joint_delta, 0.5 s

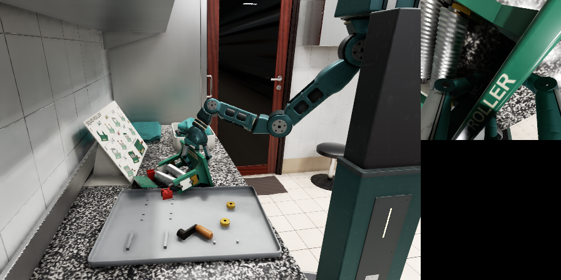R joints -66 34 73 28 -77 137, 252 511 911, 0 2 -100, 34 -94 -2, 45, tips 0 -22 153, 30 18 153, -30 18 152. Torso joints 722. Base. Camera -714 606 1358, 93 -15 -33, -16 -99 1

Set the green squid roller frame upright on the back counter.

R524463551552517478499t500500500i500500500m500500500 B500500500
